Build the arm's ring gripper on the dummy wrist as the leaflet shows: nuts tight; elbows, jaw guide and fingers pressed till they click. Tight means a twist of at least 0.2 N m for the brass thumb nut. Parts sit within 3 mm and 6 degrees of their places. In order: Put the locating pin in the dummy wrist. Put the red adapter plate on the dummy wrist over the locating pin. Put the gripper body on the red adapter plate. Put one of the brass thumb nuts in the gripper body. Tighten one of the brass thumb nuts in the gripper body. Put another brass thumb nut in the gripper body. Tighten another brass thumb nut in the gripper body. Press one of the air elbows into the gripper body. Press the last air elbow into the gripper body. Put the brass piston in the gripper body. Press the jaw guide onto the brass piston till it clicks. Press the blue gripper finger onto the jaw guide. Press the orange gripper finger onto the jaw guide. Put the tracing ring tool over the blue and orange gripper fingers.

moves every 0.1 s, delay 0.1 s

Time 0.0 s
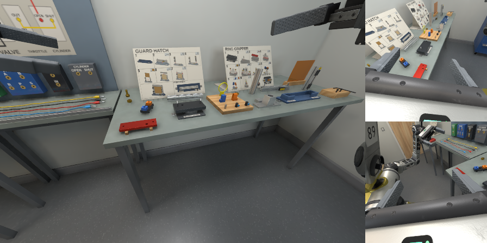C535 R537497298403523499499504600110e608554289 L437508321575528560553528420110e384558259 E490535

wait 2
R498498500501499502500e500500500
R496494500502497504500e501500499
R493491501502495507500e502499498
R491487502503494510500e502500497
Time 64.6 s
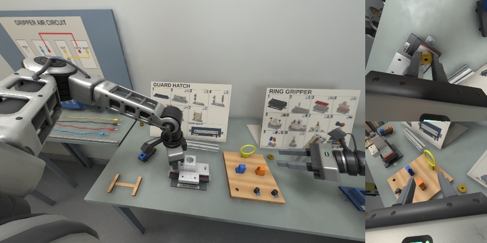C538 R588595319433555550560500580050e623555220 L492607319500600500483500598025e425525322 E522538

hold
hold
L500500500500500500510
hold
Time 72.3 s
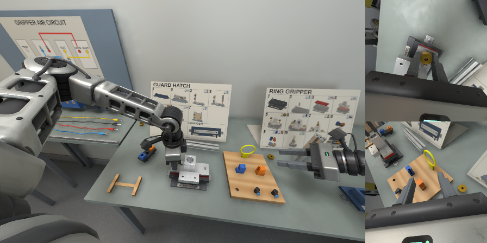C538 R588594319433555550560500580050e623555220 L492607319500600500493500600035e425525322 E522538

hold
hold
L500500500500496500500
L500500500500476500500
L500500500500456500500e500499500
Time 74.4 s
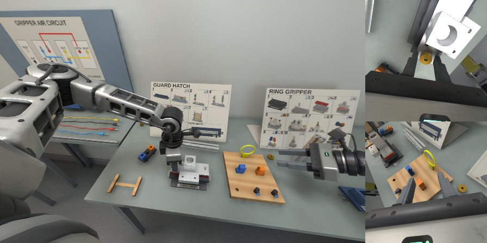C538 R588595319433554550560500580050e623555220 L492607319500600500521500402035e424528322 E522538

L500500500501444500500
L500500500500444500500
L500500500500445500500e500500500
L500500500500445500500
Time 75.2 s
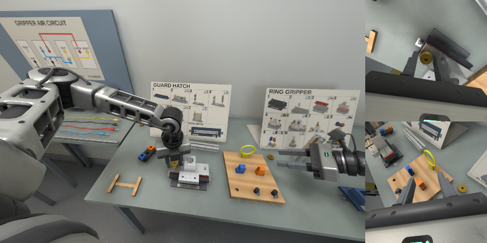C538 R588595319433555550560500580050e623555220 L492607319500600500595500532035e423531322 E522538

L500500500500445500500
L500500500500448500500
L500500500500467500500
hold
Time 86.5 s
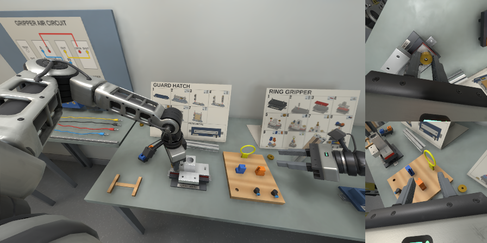C538 R588595319433555550560500580050e623555220 L492608319500600500462500592025e425525322 E522538

hold
hold
L500500500500502500500
L500500500500513500500
L500500500500522500500
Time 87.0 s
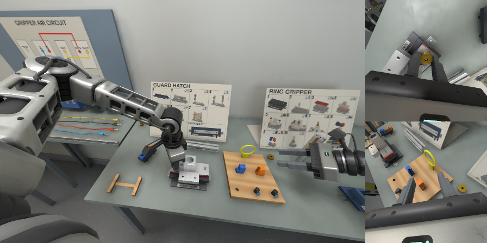C538 R588595319433555550560500580050e623555220 L492608319500600500465500594025e425525322 E522538

L500500500500517500500
hold
hold
L500500500500501500510
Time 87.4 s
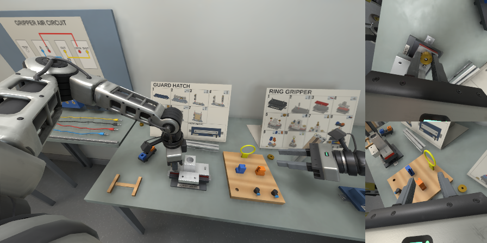C538 R588595319433555550560500580050e623555220 L492608319500600500485500599024e425525322 E522538

hold
hold
hold
L500500500500497500500
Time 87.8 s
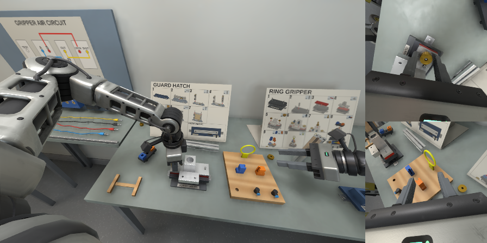C538 R588595319433555550560500580050e623555220 L492608319500600500486500599035e425525322 E522538

L500500500500481500500
L500500500500463500500
L500500500500455500500
L500500500500458500500e501499500
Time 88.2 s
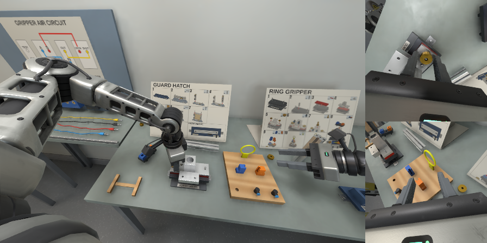C538 R588595319433554550560500580050e623555220 L492608319500600500459500591035e425526322 E522538

L500500500500474500500
L500499500500491500500
hold
L500500500500500500500
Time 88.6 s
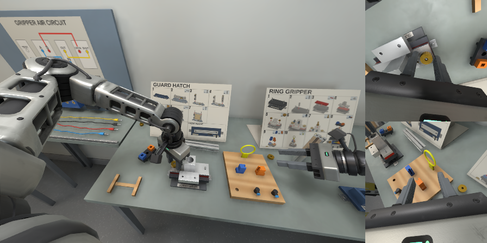C538 R588595319433554550560500580050e623555220 L492607319500600500426500567035e425525322 E522538

hold
L500501500500500500466
hold
L500500500
hold
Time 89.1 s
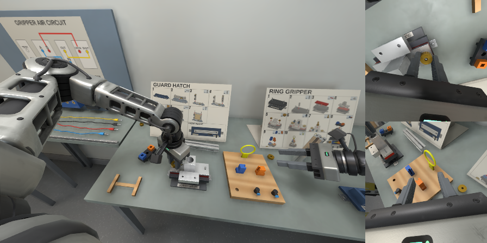C538 R588594319433555550560500580050e623555220 L492607319500600500426500567025e425525322 E522538

L500500500500502500500
L500500500500513500500
L500500500500522500500
L500500500500517500500
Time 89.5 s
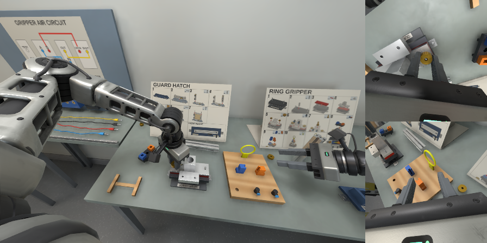C538 R588594319433555550560500580050e623555220 L492607319500600500435500576025e425525322 E522538

hold
hold
R500500500500500500503 L500500500500501500513
hold
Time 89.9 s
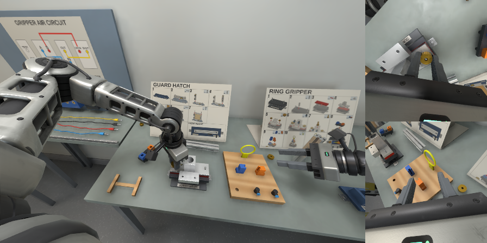C538 R588594319433555550560500580050e623555220 L492607319500600500442500582029e425525322 E522538

hold
hold
R501500501499499498500 L500497500
R507501509494496491500 L500485500
R513502517488493482500 L499470499
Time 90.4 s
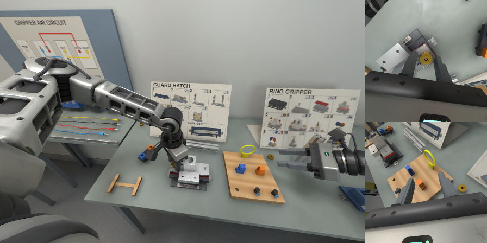C538 R588595319433556549559500581053e623555220 L492607319500600500443500582038e425525322 E522538

R516502520485493478500 L498455496499502501500
R517502520485493476500 L496446491498504503500e494473492
R517504520486494475500 L493444481497508505500e496470491
R516508520487494475500 L490446473496512507500
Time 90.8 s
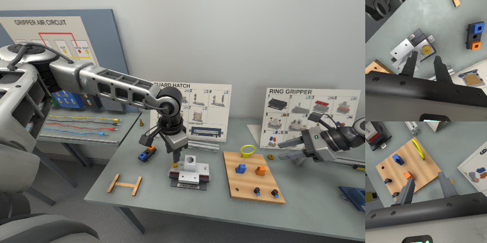C538 R594596327449581529550500587053e619548239 L491589317499600499445500584038e422517320 E522538

R515513518487494475500 L486451465496515509500
R514518516488494475500 L483457459495519511500
R512527513490494477500 L481464454495522514500e514475495
R510533510492494480500 L480470451496524516500e522472496
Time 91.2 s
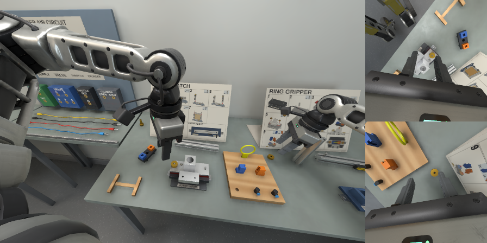C538 R601601335481598508542501591053e608543258 L485567303486599495465499594038e422506316 E522538

R506527506496496488500 L480476454497526517500e529473496
R502517502499499496500 L481483460498527518500e536475497
R501509500 L485491472500527518500e541481498
R500504500 L489500488501526517500e542489500
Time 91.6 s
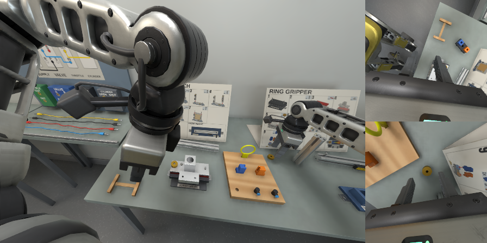C538 R604612338500600500537500593053e599545267 L476556282459591505508499600038e439493314 E522538

L493516512502523516500e536505507
L495531531504520514500e527520514
L492542537504515511500e516529517
L487548533504511508500e509529515
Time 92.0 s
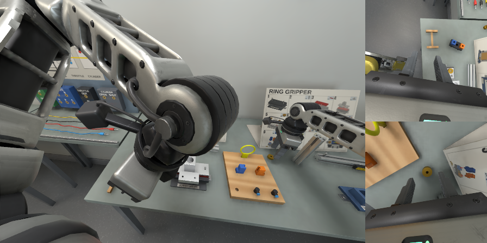C538 R604612338500600500537500593053e599545267 L473565289444579525541500591038e451499319 E522538

L481551525504508507500e510521510
L476552518504507506500e512522508
L473552513504507505500e512531510
L471553509504506505500
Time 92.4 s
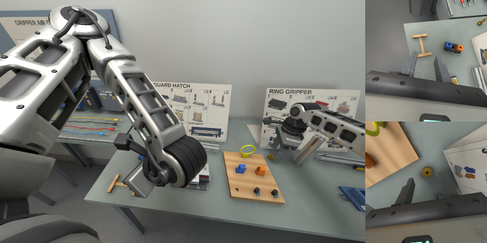C538 R604612338500600500537500593053e599545267 L464587299439571536551500586038e456511323 E522538

L470553506504506505500
L472548505503505504500
L483529502502503502500
L494510500
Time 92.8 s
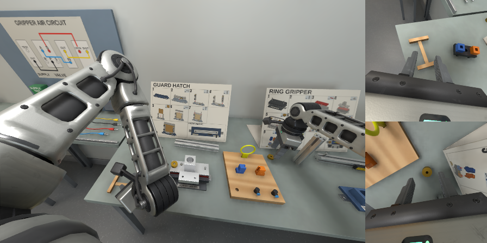C538 R604612338500600500537500593053e599545266 L452607302437564544558500582038e460525326 E522538

hold
hold
hold
hold
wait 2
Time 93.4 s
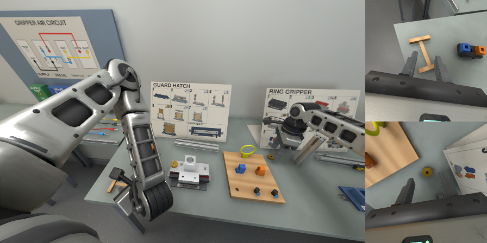C538 R604612338500600500537500593053e599545267 L451609302437564545558500581038e460528326 E522538

R501501500
hold
R500500500
hold
R500503501
R500511501
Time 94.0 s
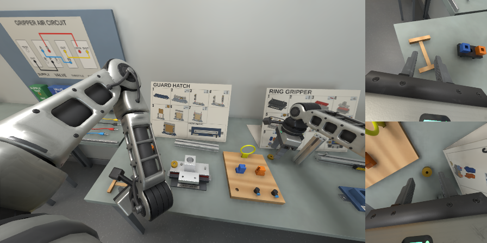C538 R604612338500600500537500593053e599546267 L451609302437564545558500581038e460528326 E522538

R500516501
R499517501
R499516501
R500514500
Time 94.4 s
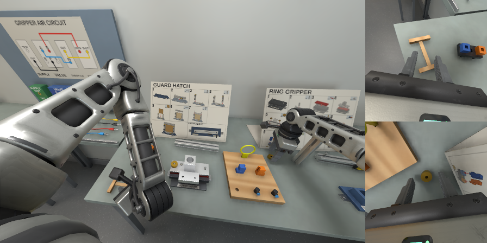C538 R604619338500600500537500593053e597549268 L451609302437564545558500581038e460528326 E522538

R500510500
hold
hold
hold
R501500500500500500460
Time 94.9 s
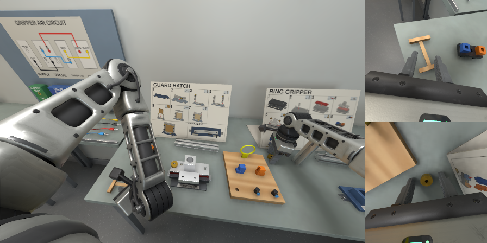C538 R604622338500600500537500593053e595551269 L451609302437564545558500581038e460528326 E522538

R500500500500500500460
R500500500500500500464
hold
hold
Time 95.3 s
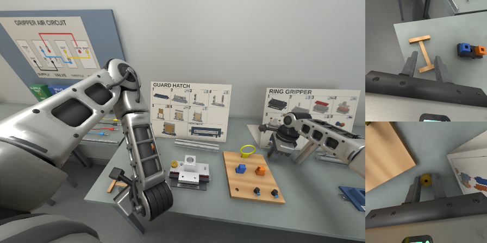C538 R604622338500600500537500593024e595551268 L451609302437564545558500581038e460528326 E522538

hold
R498483499500499500500
R495465498e516479492
R483454495500496500500
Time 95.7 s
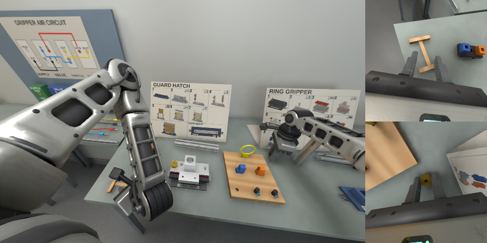C538 R603617338500600500537500593024e596550268 L451609302437564545558500581038e460528326 E522538

R468453491499493500500
R458457489499491500500
R452463487500489500500
R447469485500489500500e501484501
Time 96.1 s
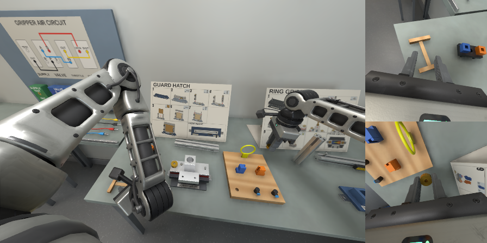C538 R589598334501600500526500597024e603539264 L451609302437564545558500581038e460527326 E522538

R444474485499489500500e495485506
R441481485499489501500e491490509
R439488484499489501500e488495510
R439493484500489501500e484499514
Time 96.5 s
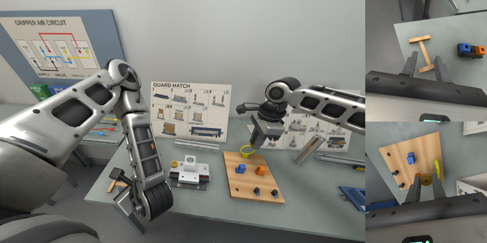C538 R564588327501600500510500600024e602534265 L451609302437564545558500581038e460528326 E522538

R439499483500490501500e480501516
R440506483499491501500e477503517
R441512483499491501500e474505517
R445521485500491500500
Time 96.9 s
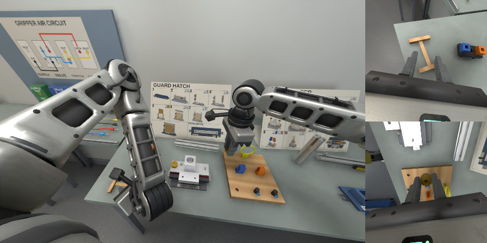C538 R538589320500600500495500600024e594533272 L451609302437564545558500581038e460528326 E522538

R454529487500493500500
R472527492500496501500
R491520497
R500512500
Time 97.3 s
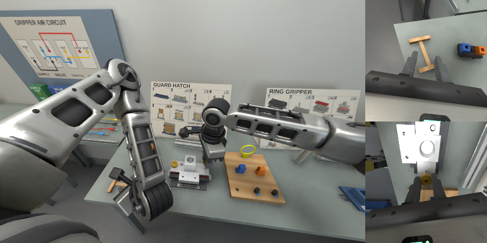C538 R522600315500600499486501599024e583539278 L451609302437564545558500581038e460527326 E522538

R501507500
hold
hold
hold
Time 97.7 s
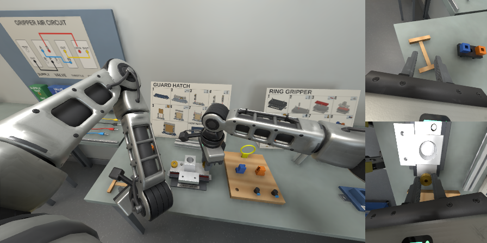C538 R522602315499600500486500599024e583541277 L451609302437564545558500581038e460527326 E522538

R500502500
R500505500
R500507500
R500507500
hold
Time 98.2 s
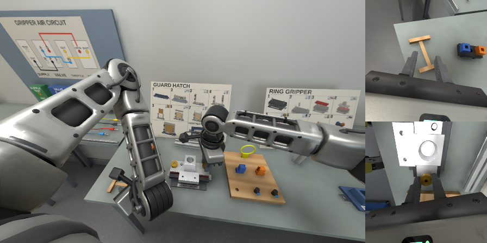C538 R522604315500600500486500599024e583542277 L451609302437564545558500581038e460527326 E522538

hold
hold
R500503500
R500505500
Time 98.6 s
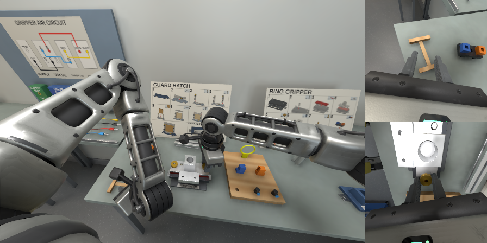C538 R522605315499600500486500599024e583543277 L451609302437564545558500581038e460527326 E522538

hold
hold
R500501499500500500511
R500501499500496500500
R500501500500477500500
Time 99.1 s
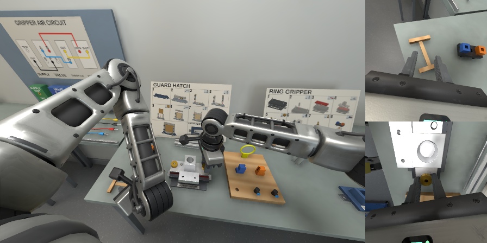C538 R522607315500600500485500599035e583543277 L451609302437564545558500581038e460528326 E522538

R500500500500456500500e499496501
R500500500500446500500
R500500500501445500500
R500500500501445500500e500493501
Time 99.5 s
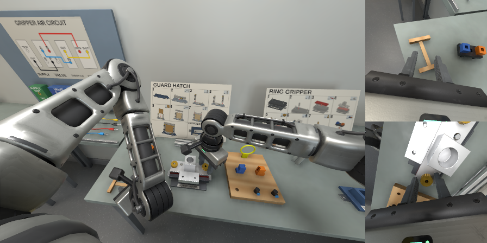C538 R522607315500600500428500570035e583543277 L451609302437564545558500581038e460528326 E522538

R501499500500445500500
R500499500500445499500
R500500501500445500500
R500500500500444500500
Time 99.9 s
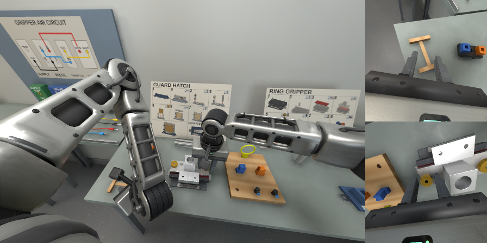C538 R522606315500600500400500494035e583541278 L451609302437564545558500581038e460527326 E522538

R500500500500444500500e499495501
R500500500500445500500
R500500500500445500500
R500500500500445499500
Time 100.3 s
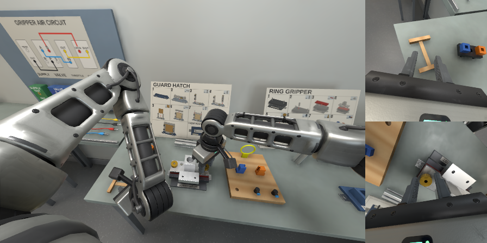C538 R522606315500600500438500422035e583540278 L451609302437564545558500581038e460527326 E522538

R500500500500445499500e498497501
R500500500500445500500
R500500500500444500500
R500500500500444500500e500498500
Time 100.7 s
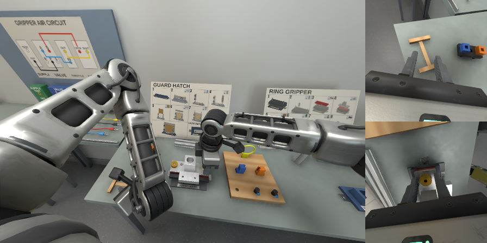C538 R522607315500600500516500401035e582539278 L451609302437564545558500581038e460528326 E522538

R500500500500445500500
R500500500500445500500
R500500500500445500500e499497501
R500499500500445500500
